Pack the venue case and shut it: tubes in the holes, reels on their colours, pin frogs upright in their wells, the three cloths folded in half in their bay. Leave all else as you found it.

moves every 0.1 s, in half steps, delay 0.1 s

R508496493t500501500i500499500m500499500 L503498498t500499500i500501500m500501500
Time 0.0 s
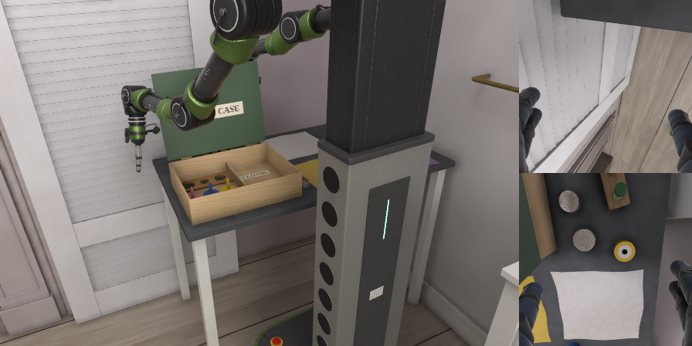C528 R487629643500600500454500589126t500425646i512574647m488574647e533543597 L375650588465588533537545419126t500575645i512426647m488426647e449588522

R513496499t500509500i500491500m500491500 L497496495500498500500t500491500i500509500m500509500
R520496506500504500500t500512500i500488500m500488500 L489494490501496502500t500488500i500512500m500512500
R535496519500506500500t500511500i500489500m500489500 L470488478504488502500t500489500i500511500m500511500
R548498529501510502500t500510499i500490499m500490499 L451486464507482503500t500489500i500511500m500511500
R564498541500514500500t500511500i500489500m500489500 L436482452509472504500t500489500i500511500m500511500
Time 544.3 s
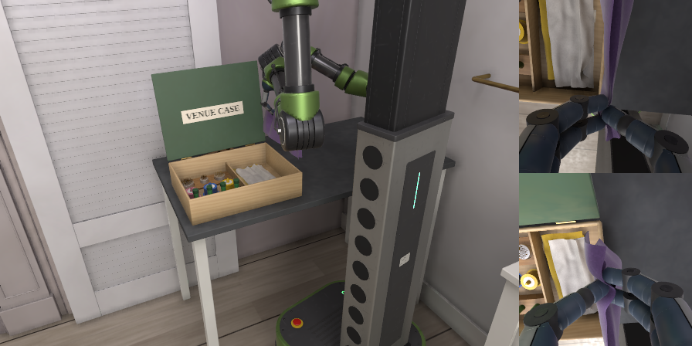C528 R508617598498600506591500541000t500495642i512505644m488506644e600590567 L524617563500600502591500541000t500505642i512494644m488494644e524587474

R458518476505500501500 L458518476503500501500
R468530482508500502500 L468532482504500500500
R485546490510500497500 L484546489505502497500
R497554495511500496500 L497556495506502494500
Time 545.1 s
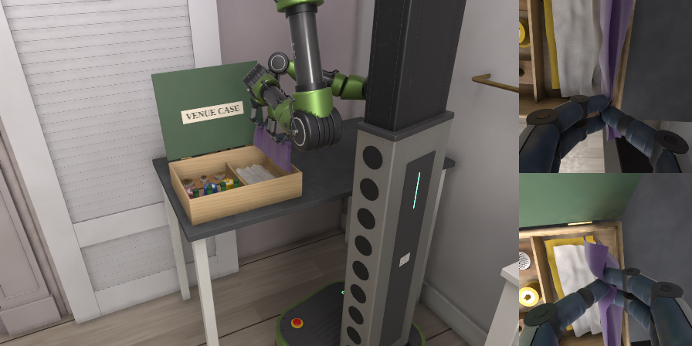C528 R500630594501599516591492540000t500495642i512505644m488506644e596589567 L515630559504600507591493540000t500505642i512494644m488494644e532585470

R518542506511504487500 L518540506510502485500
R516532504509504488500 L516532504509500488500
R514522503508502490500 L514522503507500491500
R510514501 L510514501504500495500
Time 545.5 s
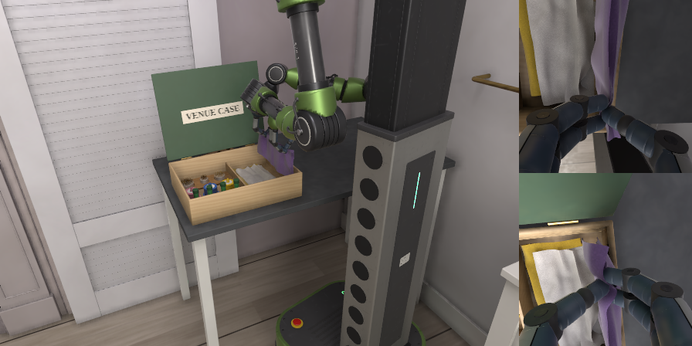C528 R502638595509597522591483537000t500495642i512505644m488506644e596589567 L518638560513598513591483539000t500505642i512494644m488494644e534584470

R505506501503500498500 L507506500502500496500
hold
hold
hold
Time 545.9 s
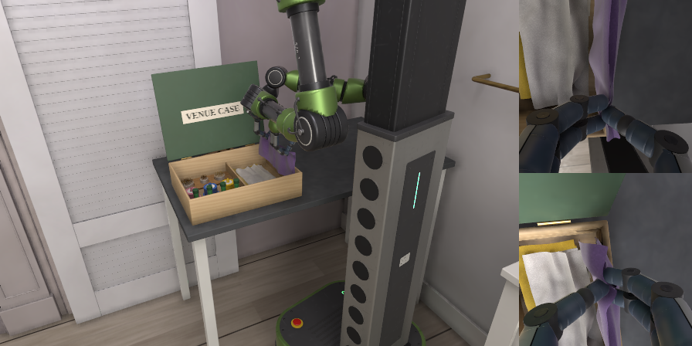C528 R503640596512596524591480537000t500495642i512505644m488506644e596589567 L519640561516598514590480539000t500505642i512494644m488494644e534584469

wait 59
R504502500 L504500500503502501500
R505506501 L507504500
R510514501502500499500 L510510501507500500500
R511520503503502498500 L513518502510500501500
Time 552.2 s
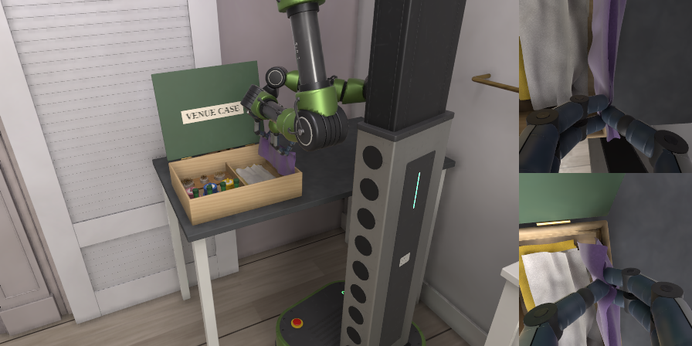C528 R504640596512596524591480537000t500495642i512505644m488506644e596589567 L519640561516598515590479538000t500505642i512494644m488494644e534584469

R511528503 L506524499
R505532501504500500500 L497528495
R495534496503500501500 L485526490
R486532492 L479524489
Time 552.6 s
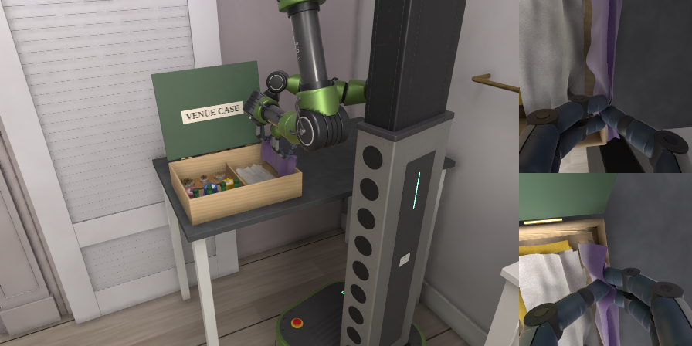C528 R505645596513596525591478536000t500495642i512505644m488506644e597589566 L520644561516597519590478537000t500505642i512494644m488494644e535584468

R477526488 L476520487
R474522488 L473518486
R470516485 L472514484499500503500
R467512485499500503500 L469512484
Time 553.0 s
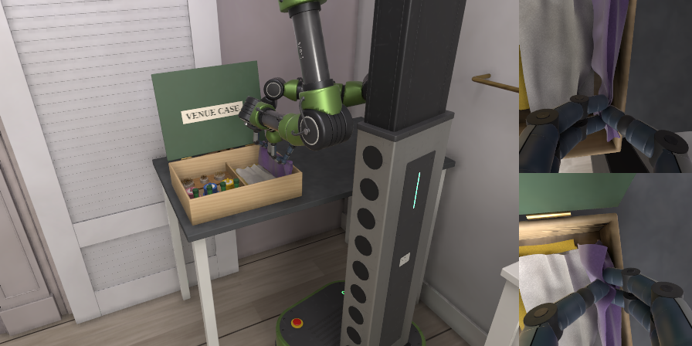C528 R502650595513596526591478536000t500495642i512505644m488506644e594589567 L516648559516597520590478537000t500505642i512494644m488494644e537584470

R466510483 L472512484
R467510485498500504500 L472514484499500503500
R469512484499498503500 L473514486498500504500
R470514485499498505500 L473516486
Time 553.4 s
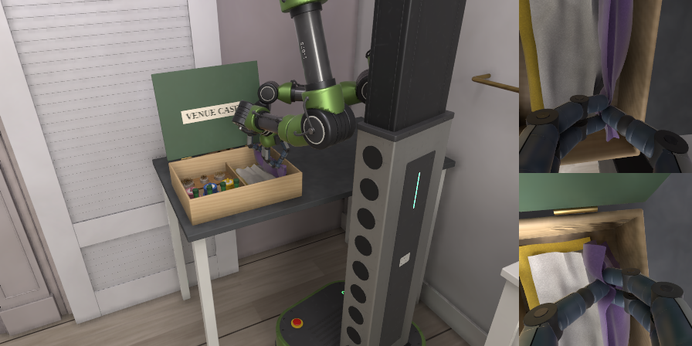C528 R496652592512596526591479536000t500495642i512505644m488506644e589588567 L510650557515597519590479537000t500505642i512494644m488494644e539584473

R470514485 L473516486498498504500
R470516485 L475518485
R473516486498500504500 L476516487499500505500
R477514488 L478516487
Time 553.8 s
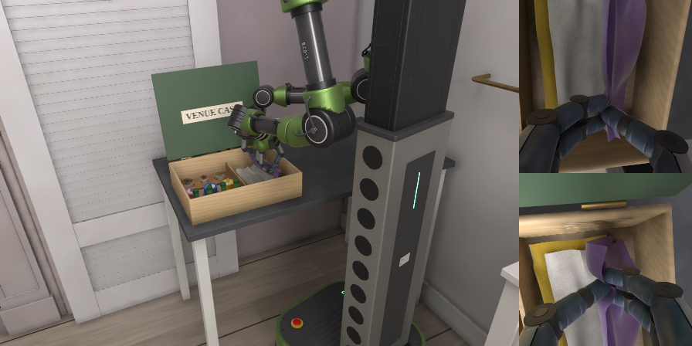C528 R490655590510596525591481537000t500495642i512505644m488506644e585587568 L505653555513597519590481538000t500505642i512494644m488494644e540585476

R485512490 L485512490
R489506493499500503500 L491506493
L498502497
hold
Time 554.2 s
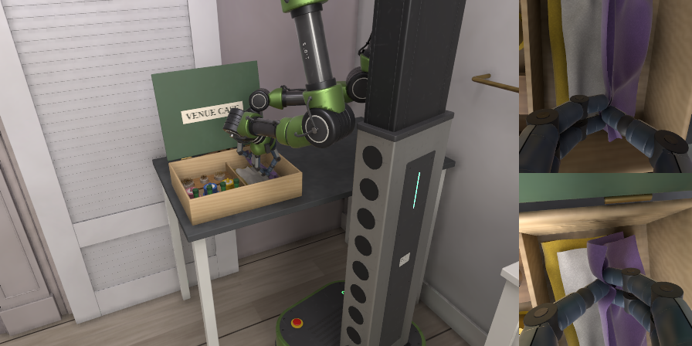C528 R486657588509597524591482537000t500495642i512505644m488506644e582586568 L502656553511598518591482538000t500505642i512494644m488494644e541585478

L502500499
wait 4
R503500501
hold
hold
hold
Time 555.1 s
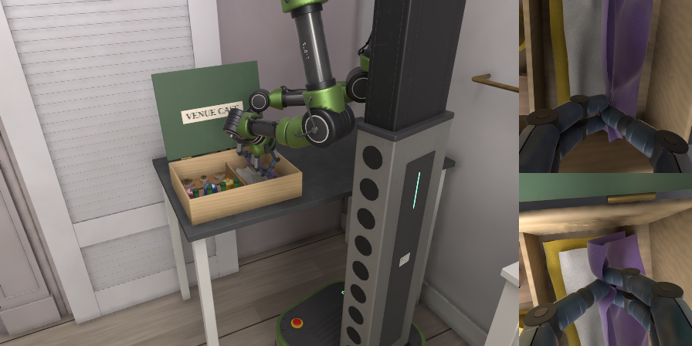C528 R486658588508597524591483537000t500495642i512505644m488506644e582586568 L502656553511598518591483538000t500505642i512494644m488494644e540585478

hold
R500498500502500499500 L501500497
R497500499 L501502497
R492504495504500495500 L497508495
R490506495505502492500 L492512495501500497500
R486510492504502488500 L489516493502500496500
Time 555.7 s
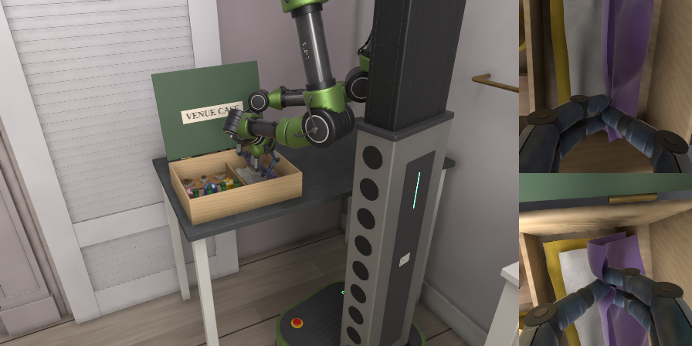C528 R486658588509596525591482537000t500495642i512505644m488506644e581586568 L501656553511598518591483538000t500505642i512494644m488494644e540586479

R483512491506504487500 L486516492503500493500
R480514491506504487500 L487520489
R482512490506502487500 L485518490502500496500
R483510491506502487500 L488518491502500496500
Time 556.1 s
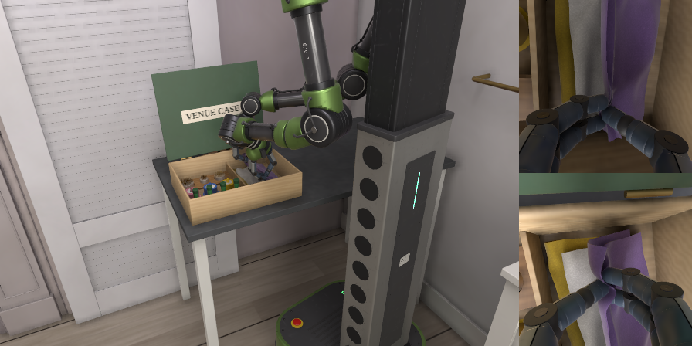C528 R483660587517595528590474534000t500495642i512505644m488506644e573583568 L499660552514597519590479537000t500505642i512494644m488494644e540586482

R486508492504502488500 L490516492502502496500
R490506495505502492500 L494512494
R493504497504502495500 L495508496
R499502498 L499502498500500500500
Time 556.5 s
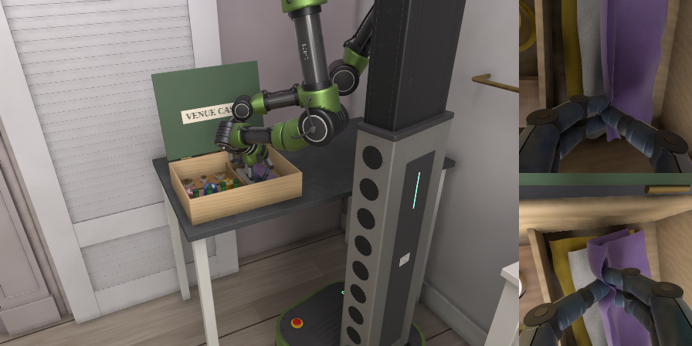C528 R480662585524592530588466532000t500495642i512505644m488506644e564579567 L496663550517596521590477537000t500505642i512494644m488494644e539587485

L502500499
hold
hold
Rt500519488i500485492m500484492 Lt500482489i500515493m500515493
Rt500507496i500495497m500494497 Lt500493497i500505498m500505498
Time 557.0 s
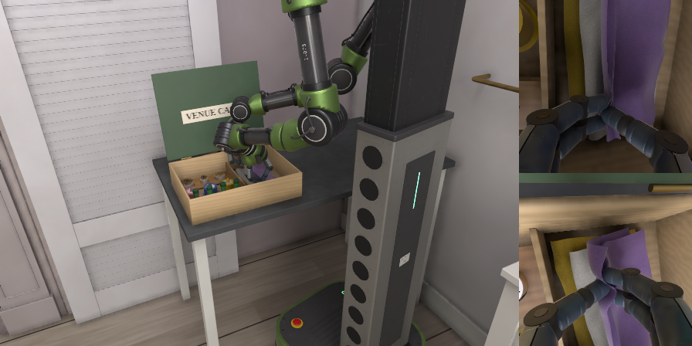C528 R480662585525592531588465531000t500495642i512506644m488506644e563578567 L496663550517596521590476537000t500505642i512494644m488494644e538587485

Rt500492502i500507501m500506501 Lt500508502i500493501m500494501
Rt500487503i500511502m500511502 Lt500513503i500489502m500489502
Rt500486504i500512503m500512503 Lt500514504i500488503m500488503
Rt500491502i500508502m500508502 Lt500508503i500493502m500493502
Rt500497501i500503501m500503501 Lt500503501i500498501
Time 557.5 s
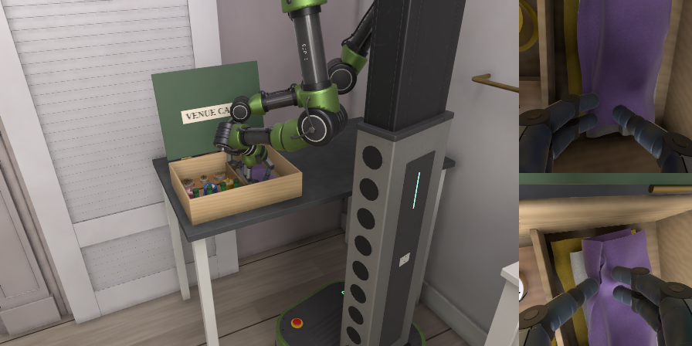C528 R479662585525592531588465531016t500483645i512516646m488516647e563578567 L496663550517596521590476537016t500517645i512484646m488484647e538587485

hold
Rt500501500 Lt500499500
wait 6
L503498501
hold
hold
R502494499498500501500 L503494501
R503488501496498505500 L504486500499500503500
R505476501495498510500 L505474501497498507500
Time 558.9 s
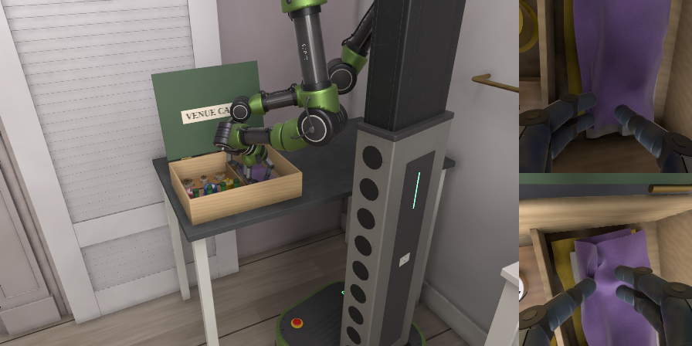C528 R479662585525592531588465532019t500482646i512518647m488518647e563579567 L496663550517596521590476537017t500518646i512483647m488483647e538587485

R508464502491496517500 L508462502495498510500
R514452503490496522500 L512450504492498514500
R518446506488494526500 L515442505491498517500
R522442510486494527500 L520438509490498518500
